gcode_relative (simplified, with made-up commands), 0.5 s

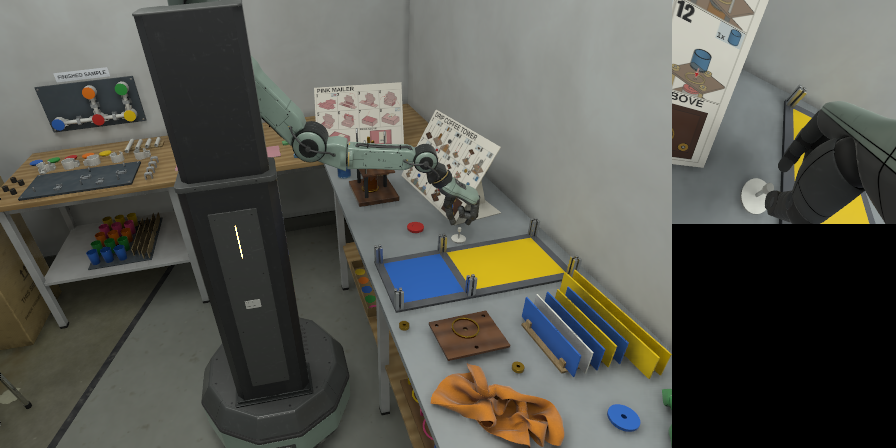R -81 -692 79, 0 0 -100, -29 -96 0, 15, tips 19 32 148, 20 79 150, 8 53 90, -13 48 80. Base. Camera -1233 -145 885, 83 -10 -54, -17 -98 -7

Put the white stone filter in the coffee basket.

G91 G1 X0.0 Y-0.1 Z-6.8 A0.0 B0.0 C0.0 S14.9
